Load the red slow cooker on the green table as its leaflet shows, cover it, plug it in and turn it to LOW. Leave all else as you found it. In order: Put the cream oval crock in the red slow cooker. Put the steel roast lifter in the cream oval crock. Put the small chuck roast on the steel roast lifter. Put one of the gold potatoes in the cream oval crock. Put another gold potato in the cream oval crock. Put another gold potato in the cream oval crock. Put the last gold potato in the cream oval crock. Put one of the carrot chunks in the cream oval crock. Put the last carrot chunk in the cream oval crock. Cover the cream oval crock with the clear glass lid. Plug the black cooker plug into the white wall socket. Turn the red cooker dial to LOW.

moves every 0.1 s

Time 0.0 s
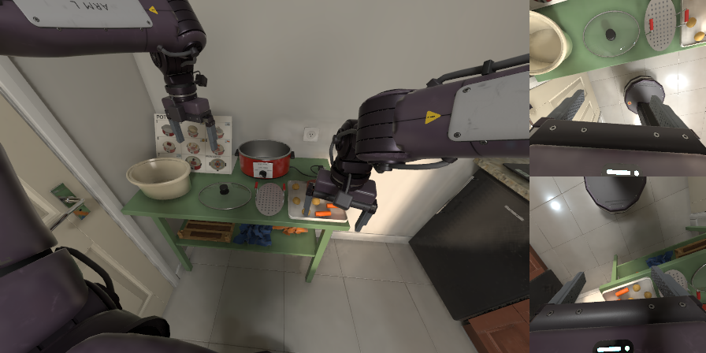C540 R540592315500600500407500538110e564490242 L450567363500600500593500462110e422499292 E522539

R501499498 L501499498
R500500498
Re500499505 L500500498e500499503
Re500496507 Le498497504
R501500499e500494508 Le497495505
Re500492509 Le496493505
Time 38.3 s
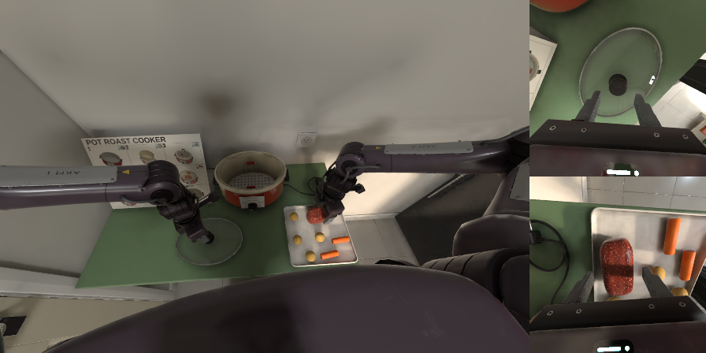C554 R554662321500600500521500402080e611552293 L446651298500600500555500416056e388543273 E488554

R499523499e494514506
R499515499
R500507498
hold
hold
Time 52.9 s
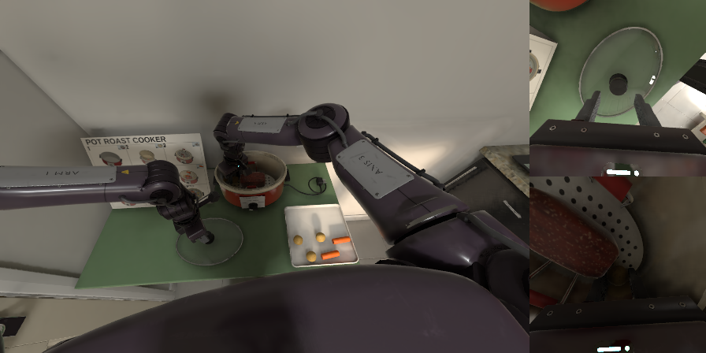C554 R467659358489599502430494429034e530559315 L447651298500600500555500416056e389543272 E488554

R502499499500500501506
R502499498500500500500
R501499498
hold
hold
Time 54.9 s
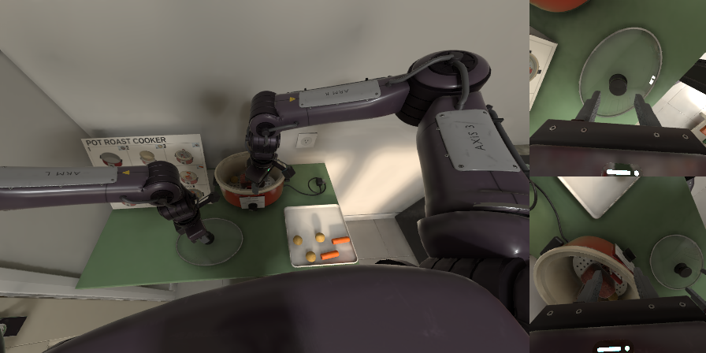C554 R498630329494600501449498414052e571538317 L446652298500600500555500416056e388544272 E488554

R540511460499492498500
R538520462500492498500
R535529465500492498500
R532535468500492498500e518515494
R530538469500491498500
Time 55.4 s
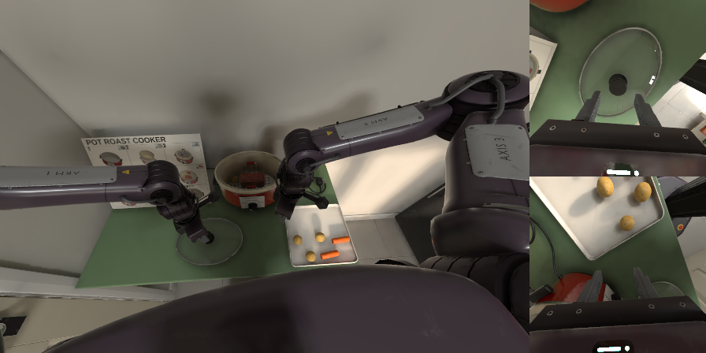C554 R518643309497600500463499407052e587544312 L446651298500600500555500416056e388544272 E488554

R527537471500492498500
R525534475500493498500
R520526480500494499500
R513517486
R507509492500498499500
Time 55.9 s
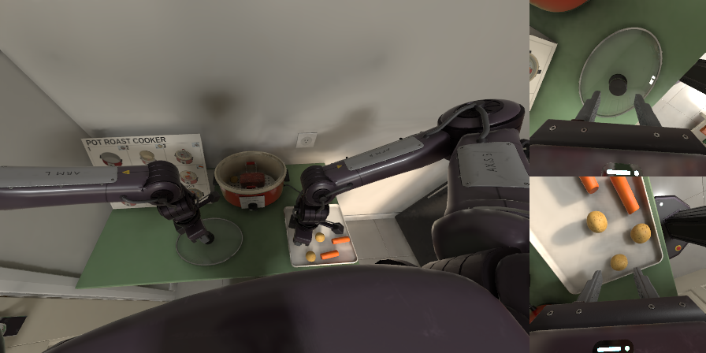C554 R530660297500600500474500403052e593553309 L446652298500600500555500416056e388544273 E488554

hold
R500500499500500500500
hold
hold
hold
R500499499
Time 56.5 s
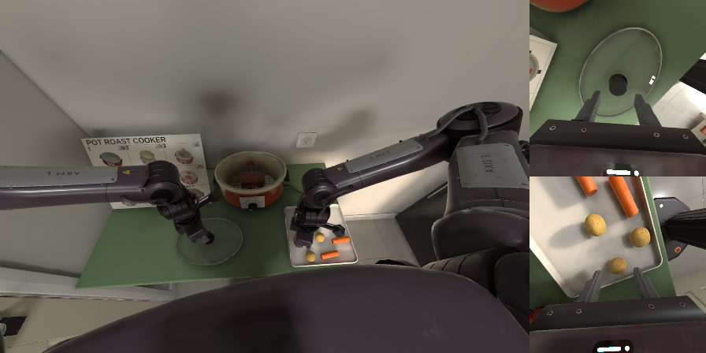C554 R531661297500600500475500403052e593554309 L446652298500600500555500416056e388544273 E488554

R498499500
R498500500
hold
hold
hold
R500504498
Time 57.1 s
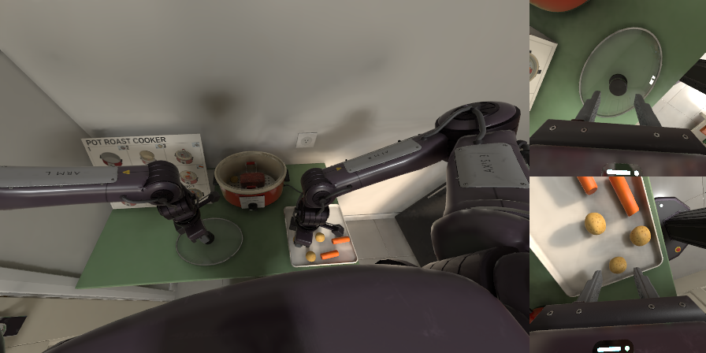C554 R530661297500600500475500403052e593554309 L446652298500600500555500416056e388544273 E488554

R501509499
R501516499e501514499
R501520499e500518498
R501517499
R500511499
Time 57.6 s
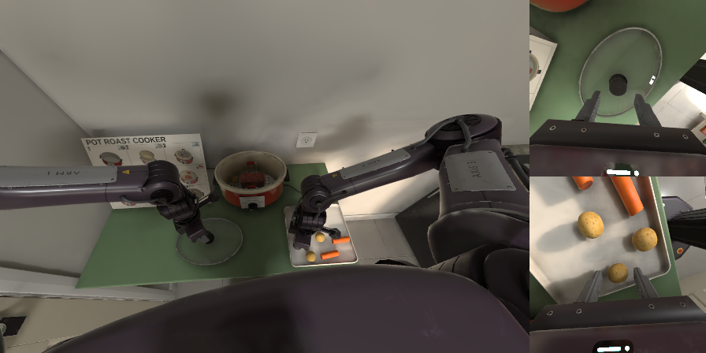C554 R531669297500600500475500403052e592560309 L446651298500600500555500416056e388544272 E488554

R500505499
R500501499
hold
R500499499500500500477
hold
hold
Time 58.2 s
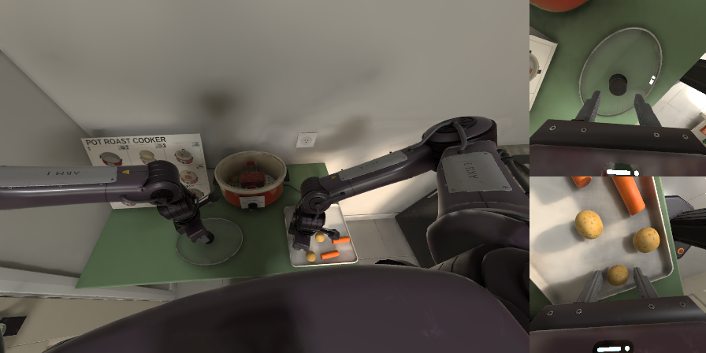C554 R530671297500600500475500403049e592561309 L446651298500600500555500416056e388544272 E488554

hold
hold
hold
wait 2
R500492499
R500483499
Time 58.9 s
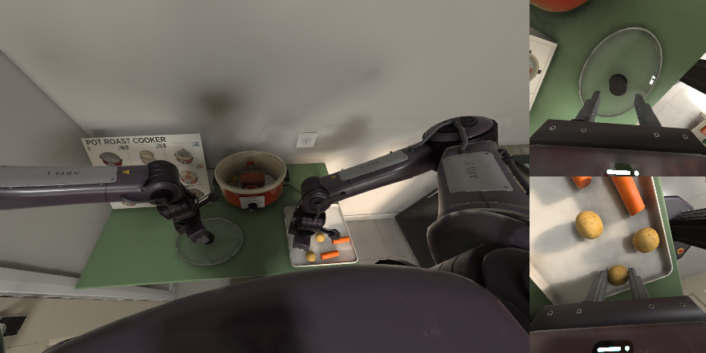C554 R531669297500600500475500403034e593560308 L446651298500600500555500416056e388544272 E488554

R498469502
R496457506500501500500
R492451514500505498500e495473504
R487450523500510497500e487470508
R483452530500512496500e480464510
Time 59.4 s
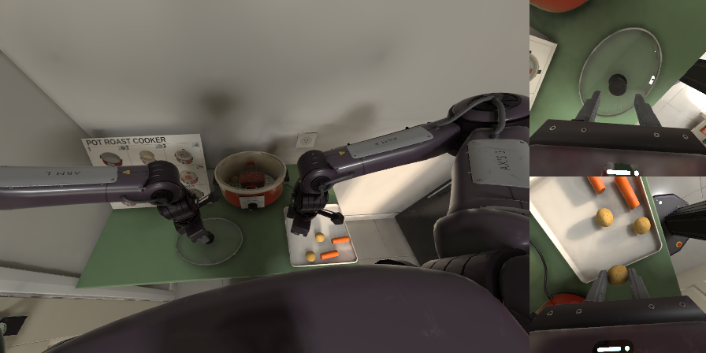C554 R527647304501600500467501405034e592548309 L446652298500600500555500416056e388544273 E488554

R481455533500513496500e474456509
R478461537500513496500e467458508
R475469542501513497500e463464507
R474482547501512497500e460480509
R473491550501512497500e457496511
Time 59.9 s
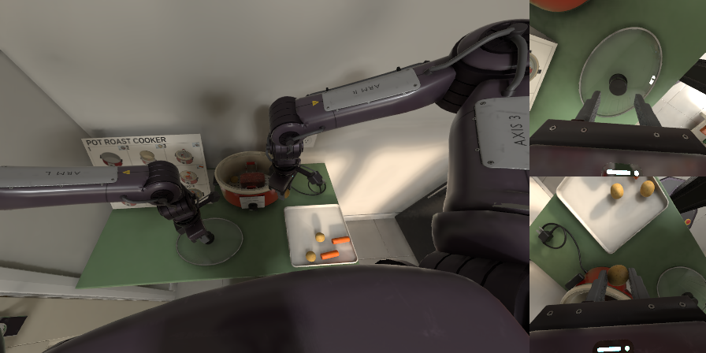C554 R515628326509600499445504416034e575529314 L446652298500600500555500416056e389544273 E488554

R473497550501512497500e455504511
R474500547501511497500e456512510
R479504537501509498500e462514507
R487510525501506499500e471512504
R497523513501503500500
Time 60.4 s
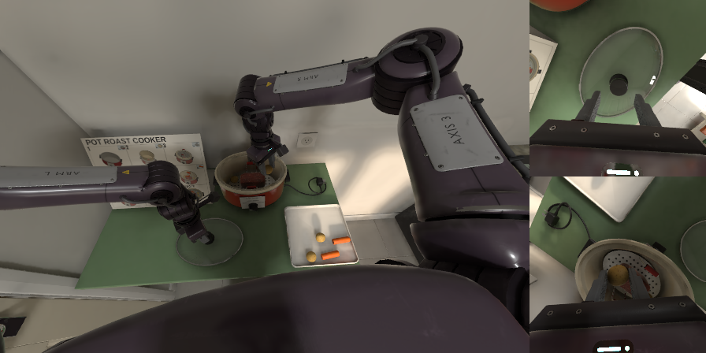C554 R502630349513599497431507428034e554533317 L447651298500600500555500416056e389543272 E488554

R504536504
R508545499
R508546498
R506540498
R504531498
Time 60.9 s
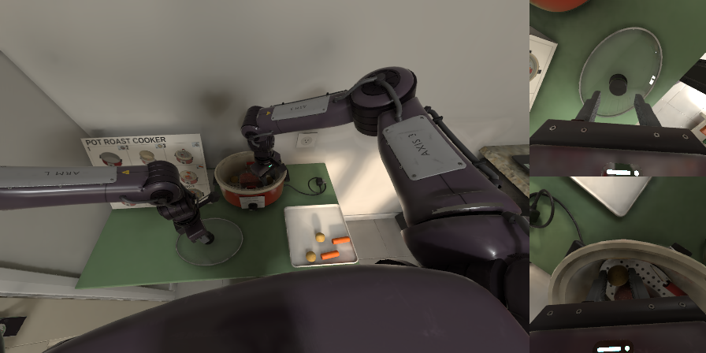C554 R504652350513599497430507429034e552547320 L446651298500600500555500416056e388543272 E488554

R504521498e494511500
R503512499
R501505499
hold
hold
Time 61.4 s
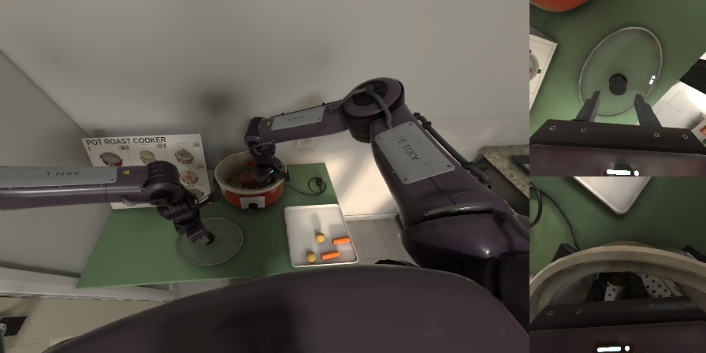C554 R505659350513599498430508429034e551550320 L446652298500600500555500416056e389544272 E488554

R502501498500500500510
R502500498500500500507
hold
hold
hold
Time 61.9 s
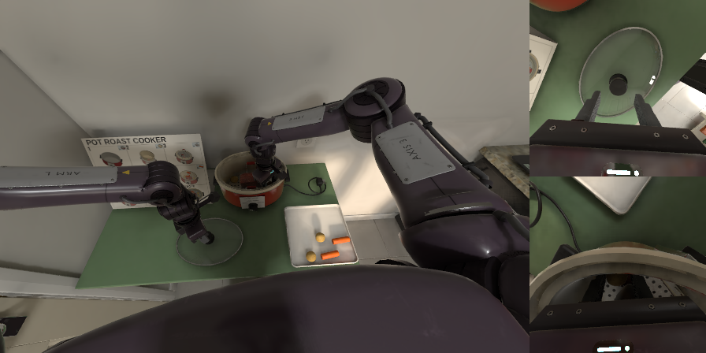C554 R505659350513599498430507429041e551550320 L446652298500600500555500416056e389544272 E488554

R501500499
R500498499
R499492499
R499483499
R498470499
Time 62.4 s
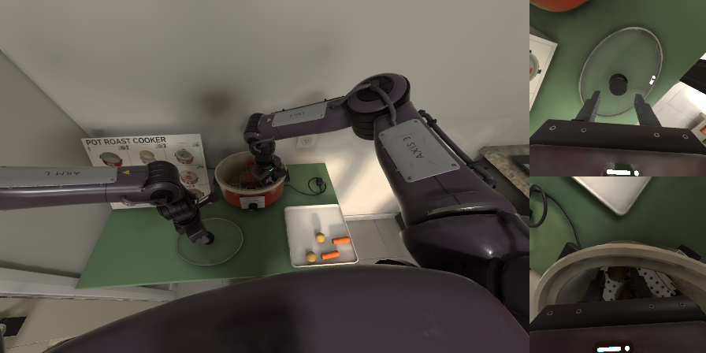C554 R505654350513599498430507429041e552548320 L446652298500600500555500416056e389544272 E488554

R495458500500499500500
R495453499500493500500
R497454497499487501511e502470495
R504465492499484501500e507475495
R512477485499483501500
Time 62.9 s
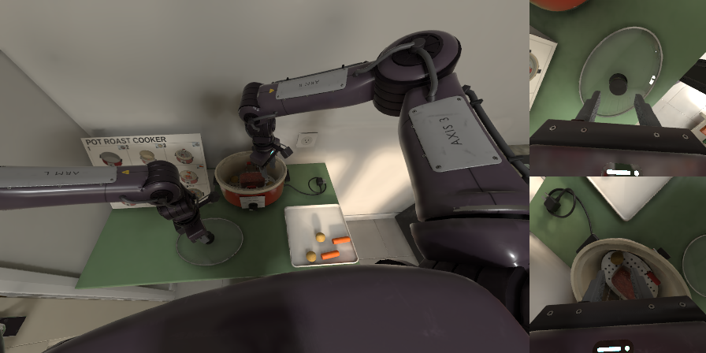C554 R504632348512599500446506416042e556533318 L447651298500600500555500416056e389543272 E488554

R523489476498480501500
R533496468498475502500
R539502462498471502500
R541506459498470502500e544494486
R539514459498469502500e541498485
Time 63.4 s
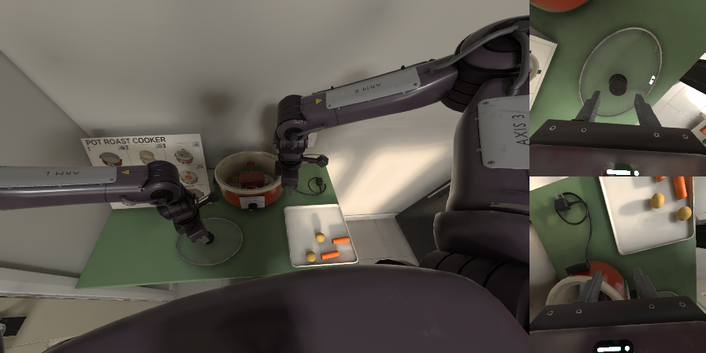C554 R523633329507600502495502400052e578528312 L446651298500600500555500416056e388544272 E488554

R537522460498469502500e541513486
R534528463498469502500e543533486
R533532466498468502500e544540482
R533535466498468502500e541538477
R532534466498469502500e539539471
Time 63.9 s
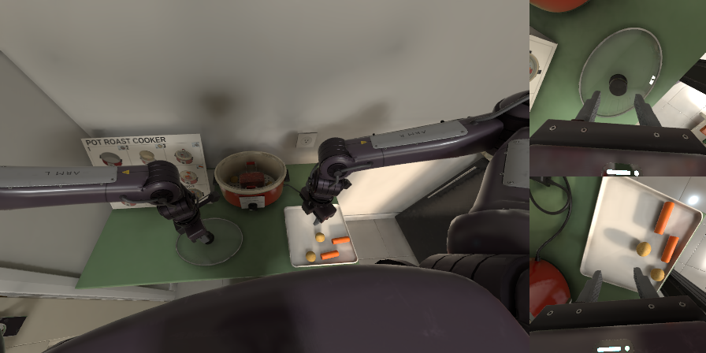C554 R541650309502600501553500416052e602544301 L446652298500600500555500416056e388544272 E488554

R528531469499472502500e534532469
R524525474499477501500e525522472
R516517482499484501500e515514479
R510510489500490500500
R504504495500495500500
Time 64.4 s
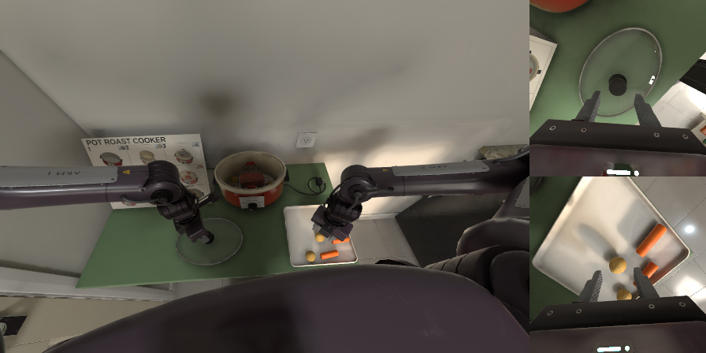C554 R551661300500600500578500438052e615555288 L446652298500600500555500416056e388544273 E488554

R500501498
hold
hold
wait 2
R500503500
R500509500501500500500
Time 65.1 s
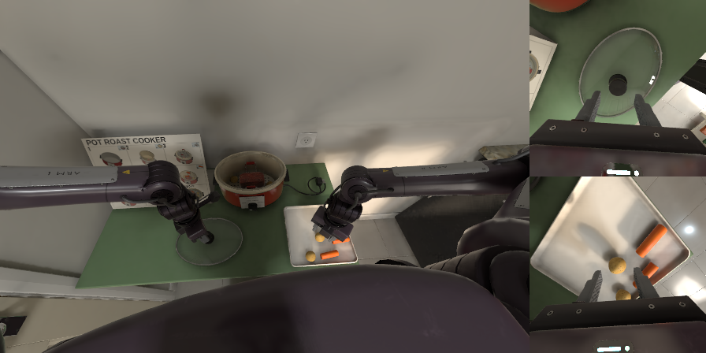C554 R551661300500600500578500438052e615555288 L446652298500600500555500416056e388544273 E488554

R499516500
R499520499
R500517499e497509504
R500511499e500509500
R500505499
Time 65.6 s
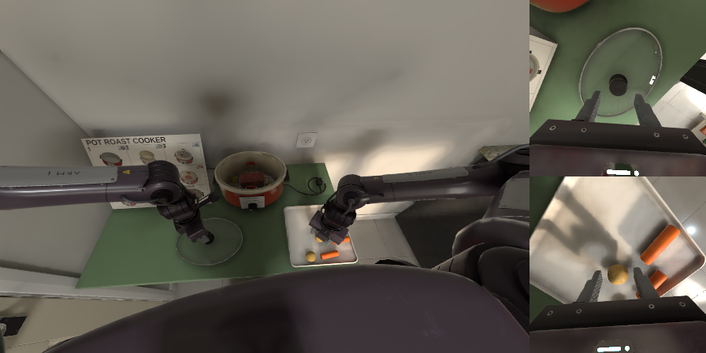C554 R551670300500600500578500438052e613560290 L446652298500600500555500416056e388544272 E488554

hold
hold
R500499499500500500477
hold
hold
hold
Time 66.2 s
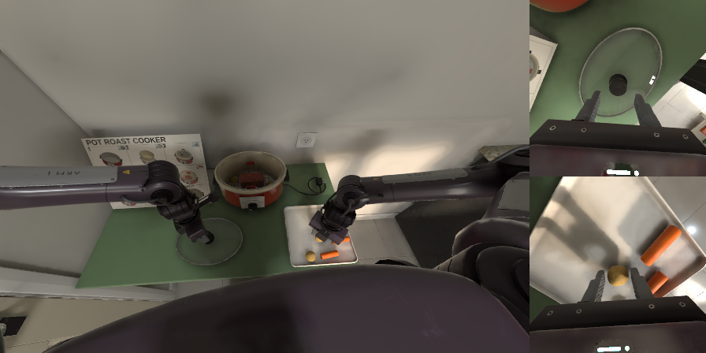C554 R551671300500600500578500438036e613560290 L446651298500600500555500416056e388544273 E488554

hold
hold
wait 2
R499492499
R499483499
R496469501
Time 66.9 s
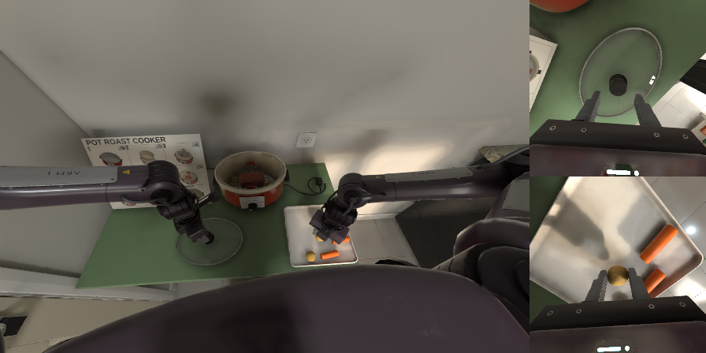C554 R551667300500600500578500438035e614559288 L446652298500600500555500416056e388544272 E488554

R491458504
R480455511500500501500
R468456518499500501500
R461459522499500501500e472483534 Le501499501
R459462524499500502500e467476533
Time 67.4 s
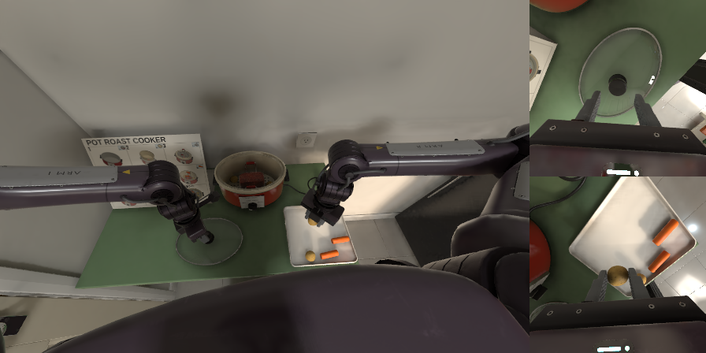C554 R539644308498600500578502438035e608551296 L446652298500600500555500416056e388544273 E488554

R457464524499500502500e464470531
R457467524499500502500e461469527
R454474526499500503500e458469523
R451482528e455477522
R450490530500500502500e452490521
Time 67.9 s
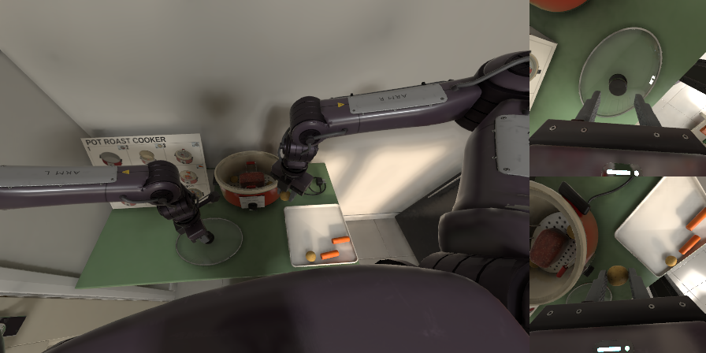C554 R514628323494600498578503438035e586535311 L446651298500600500555500416056e388543273 E488554

R449496531500500503500e452498518
R448499531500500503500
R449499530500500503500
R450499529500500503500
R452500528
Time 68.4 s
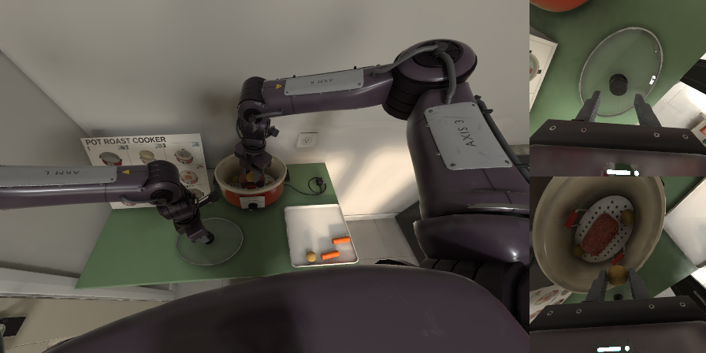C554 R485627340490599496578506438035e559536318 L446651298500600500555500416056e389543272 E488554

R460504523500500502500
R470510517
R482523509
R492536502
R496545498
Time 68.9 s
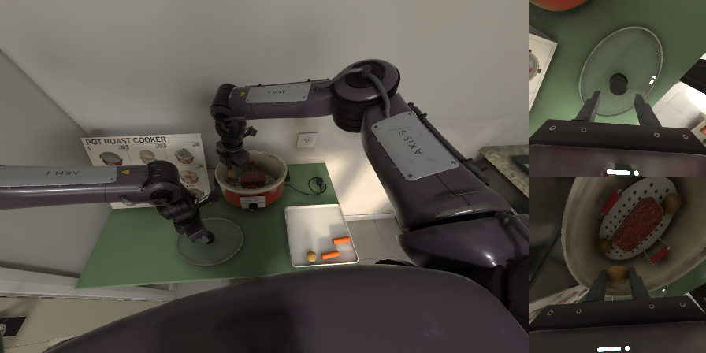C554 R470637348488599495578506438035e541544318 L447651298500600500555500416056e389543272 E488554

R497546497
R497541497
R497532498
R499521498
R500512498
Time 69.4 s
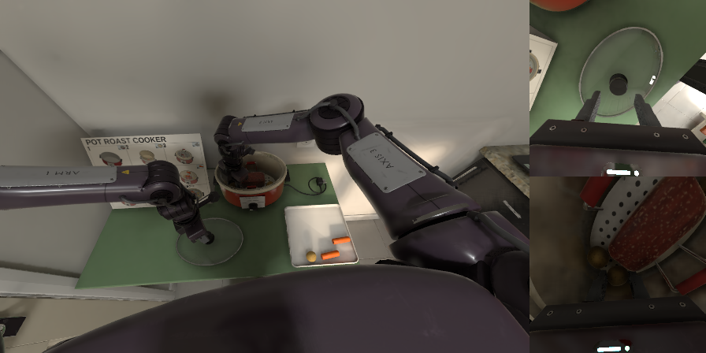C554 R467658347488599496578507438035e535556317 L447651298500600500555500416056e389543272 E488554

R501505499
hold
hold
R502500499500500500510
R502500499500500500507
hold
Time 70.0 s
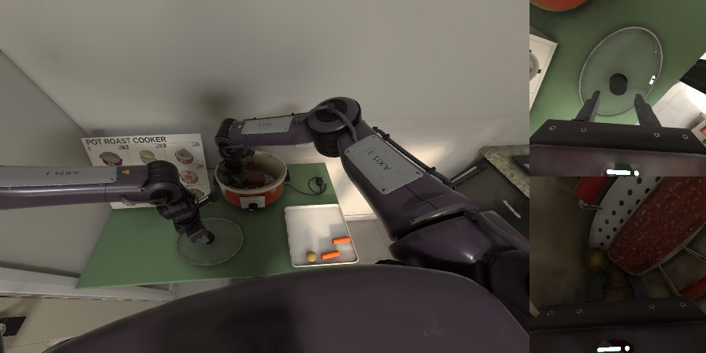C554 R467659348488599496578507438039e535557317 L447651298500600500555500416056e389543272 E488554

hold
R502498499
R502492498
R503483499
R505468500
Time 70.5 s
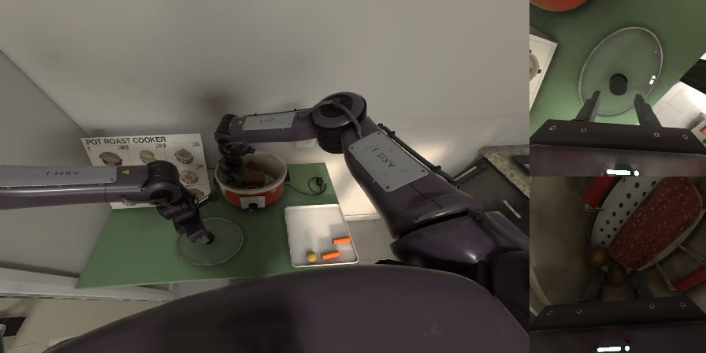C554 R468654348488599496578507438042e536555318 L447651298500600500555500416056e389543272 E488554

R507456500500499500500
R509450500500496500500
R511453497500493499503e511470500
R517465488501492499500e517475500
R525480478501491499500e527484501
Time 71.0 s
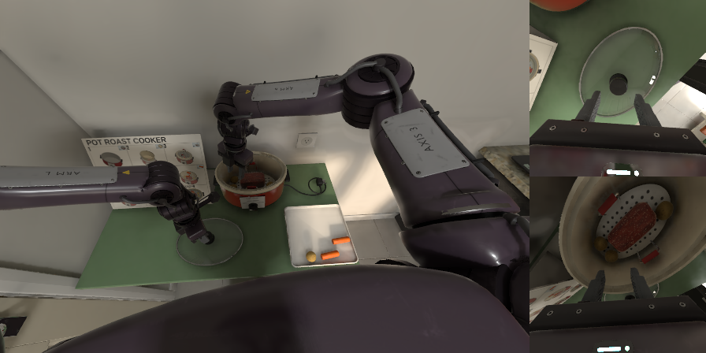C554 R474632344489599496584507446042e546540319 L447652298500600500555500416056e389543272 E488554

R535492468501489499500e535490500
R542497462501488498500e540491498
R545500459501487498500
R545501457501487498500
R544506457501487498500
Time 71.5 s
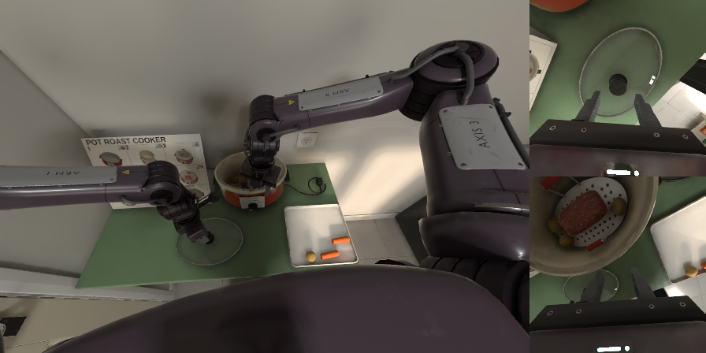C554 R497631323493600497595506468045e568535317 L446651298500600500555500416056e388543272 E488554

R543511459501486498500
R542518461500486498500e531506492
R541524462500487498500e527508492
R539529462501487499500e523512492
R538531463501486499500
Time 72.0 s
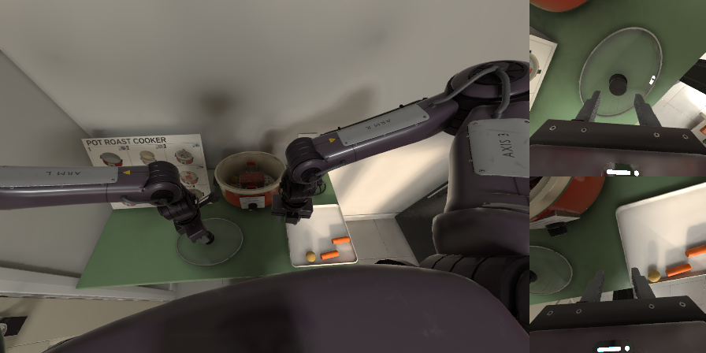C554 R519644302496600498600503494045e585540312 L446652298500600500555500416056e389544273 E488554

R537530464501486498500e525526490
R537530464502487498500e530535485
R535528466502488499500e534538477
R531524470501489499500e533531475
R523517479501492499500e523521478
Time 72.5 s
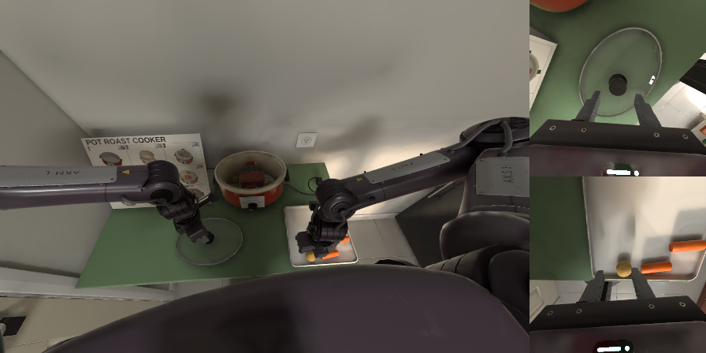C554 R538659285499600500598501518045e602556302 L446651298500600500555500416056e388543273 E488554

R513510488501496499500e514514485
R505505494500498499500e506507494
Re501503499
hold
hold
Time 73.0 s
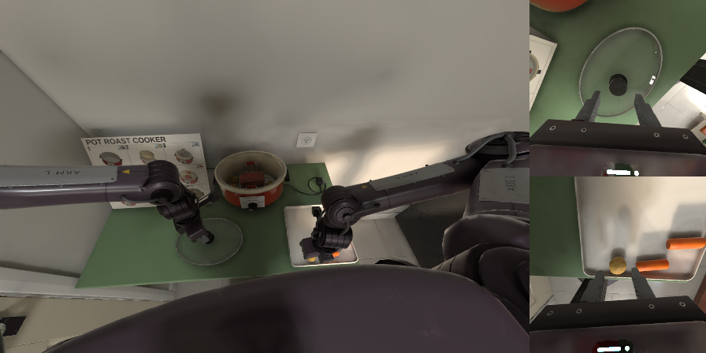C554 R540661283500600500598500520045e606560298 L446651298500600500555500416056e389543273 E488554

R500503498
R500509498
R499516499
R499520500
R500517500
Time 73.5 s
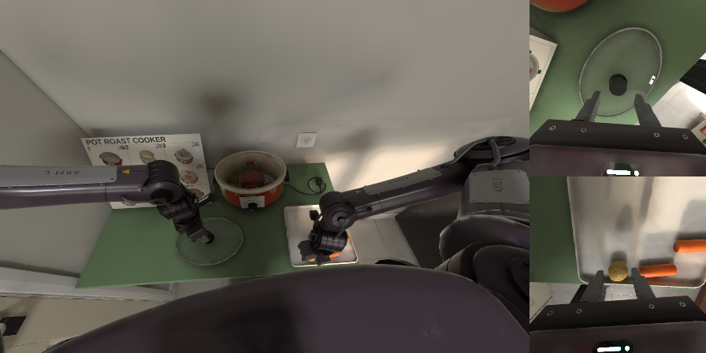C554 R540668283500600500598500520045e605564299 L446651298500600500555500416056e388543273 E488554

R500511499
R500505498
hold
hold
R499500499500500500484
hold
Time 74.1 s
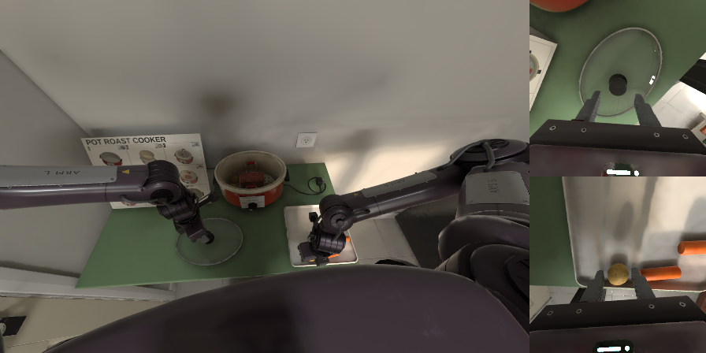C554 R540671283500600500598500520045e604565299 L446651298500600500555500416056e388543273 E488554

hold
hold
hold
hold
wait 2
R500492499
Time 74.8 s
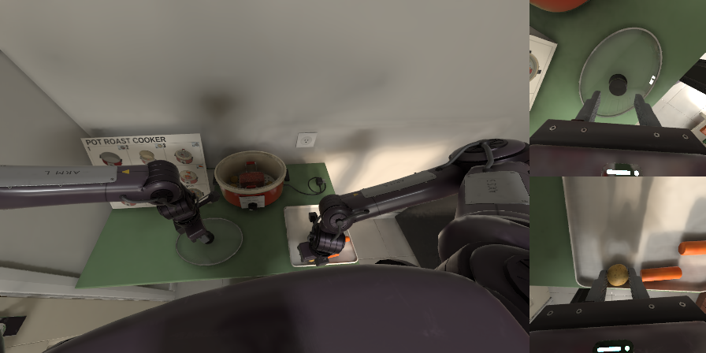C554 R540671283500600500598500520034e604565299 L446651298500600500555500416056e388543273 E488554

R500484500
R498472503
R496461507500501500500e501478504
R490457518501507499500
R484459529502513498500
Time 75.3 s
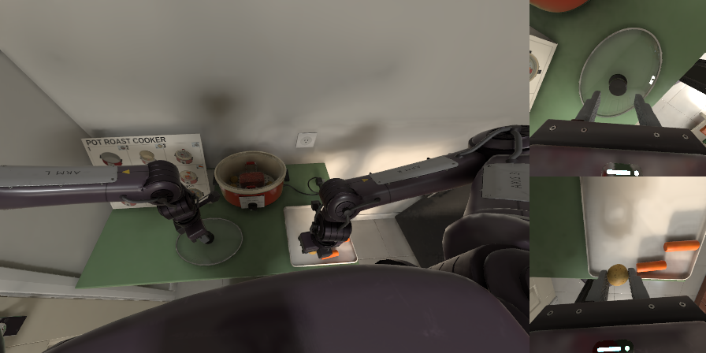C554 R538654287500600501599500516034e604557300 L446651298500600500555500416056e388543273 E488554

R480463536501515498500e477472521
R478466540501516498500e474463520
R477466541502517498500e471460517
R478467541502516498500e471460512
R477471542502516498500e468463510
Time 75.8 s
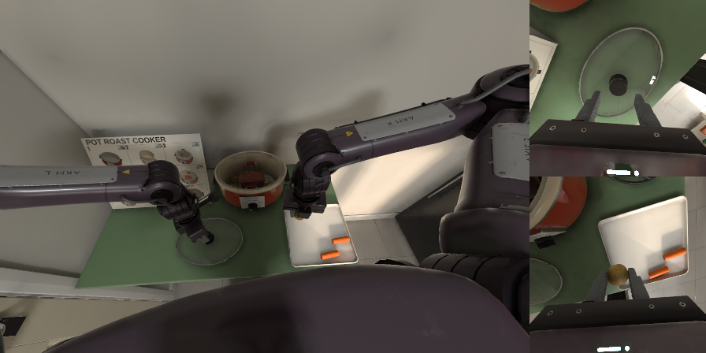C554 R526634309504600503599496485034e591537309 L446651298500600500555500416056e389543272 E488554

R476477545503516498500e467472510
R475485548503516498500e463478510
R474492549502516499500e462487510
R474496550502516499500
R475498550503516499500
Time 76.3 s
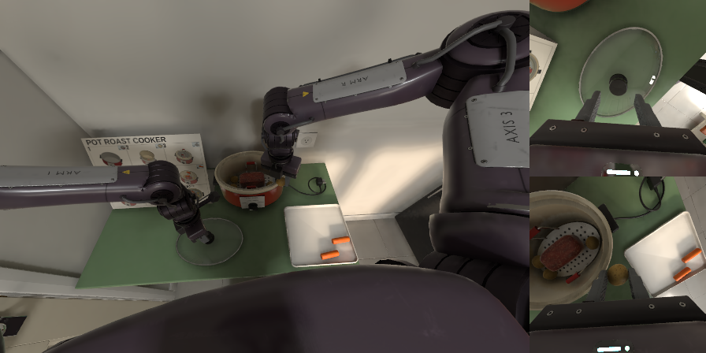C554 R512627337509599504589494455034e570528314 L446651298500600500555500416056e389543273 E488554

R475499547503515499500
R477501543503514499500
R484506533502511499500
R492513522502507499500
R499527512
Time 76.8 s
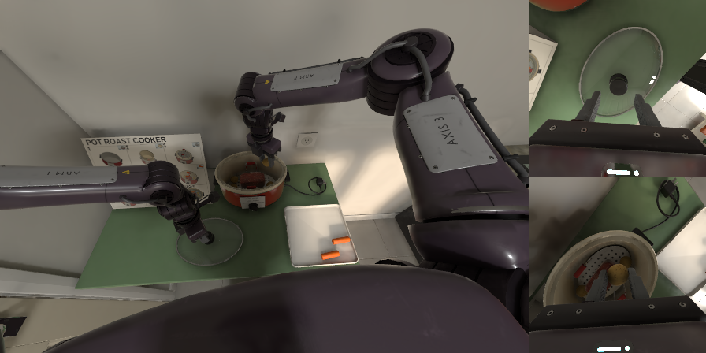C554 R502630358513599505576494435034e552533318 L447651298500600500555500416056e389543272 E488554

R505539504
R508544502
R507543501
R506538500
R505529500
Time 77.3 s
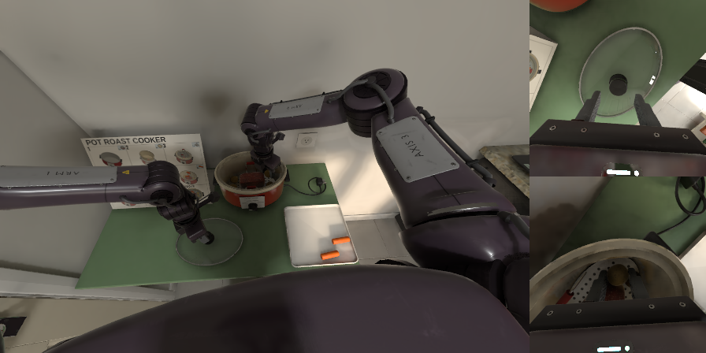C554 R504653360513599505576494435034e549547319 L446651298500600500555500416056e389543272 E488554

R503519500
R503511499
R502505499
hold
hold
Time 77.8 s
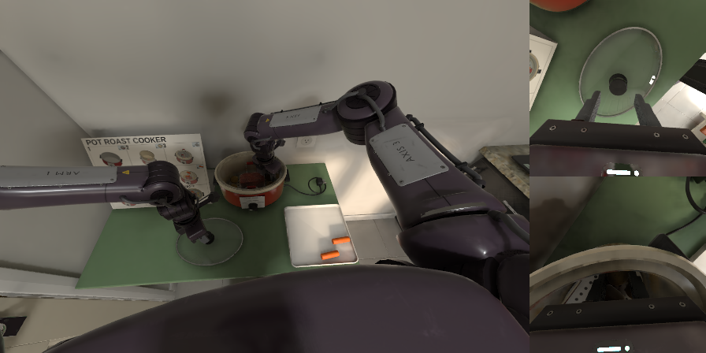C554 R505659360513599506576494435034e548551320 L446651298500600500555500416056e389543272 E488554

hold
hold
R501500499500500500510
R501500499500500500507
hold
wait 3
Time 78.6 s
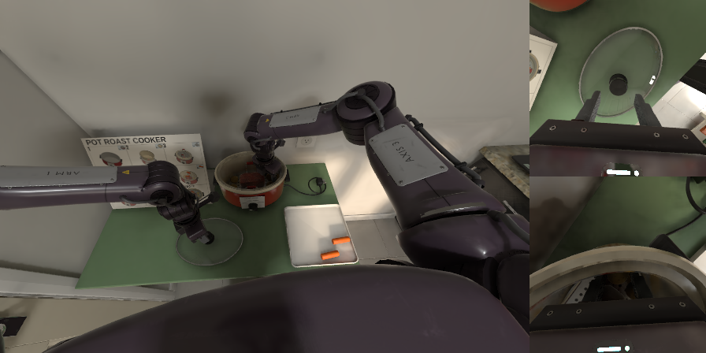C554 R505659360513599506576494435041e548551320 L446651298500600500555500416056e389543272 E488554

R500495498
R499488498
R498476497
R496461497
R496452496499498500500
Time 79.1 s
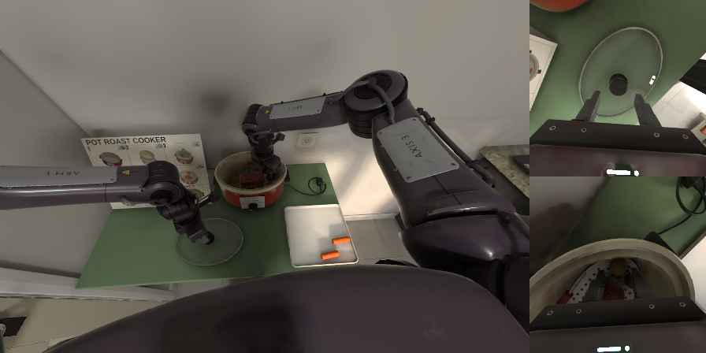C554 R503649360513599506576494435041e550545319 L446651298500600500555500416056e389543272 E488554

R496450494499495501500e504469496
R501459488499493501537e510474496
R511473480499492500500e520482496
R522486470498490501500e531486495
R530495460498488501500
